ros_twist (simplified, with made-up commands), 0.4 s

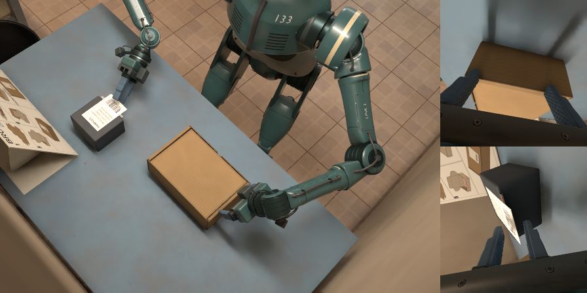R 414 -279 83, 91 11 -41, -42 8 -91, 31. L 490 199 92, -10 -49 -87, 98 -20 0, 100. Base. Camera 965 318 1359, -42 -18 -89, -55 83 9

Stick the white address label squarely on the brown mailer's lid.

right_twist: {linear: {x: 0.001, y: -0.001, z: 0.019}, angular: {x: 0.00, y: 0.00, z: 0.00}}
right_gripper: {position: 0.000}
left_twist: {linear: {x: 0.000, y: 0.000, z: 0.000}, angular: {x: 0.00, y: 0.00, z: 0.00}}
left_gripper: {position: 0.100}
cmd_vel: {linear: {x: 0.000, y: 0.000}, angular: {z: 0.000}}
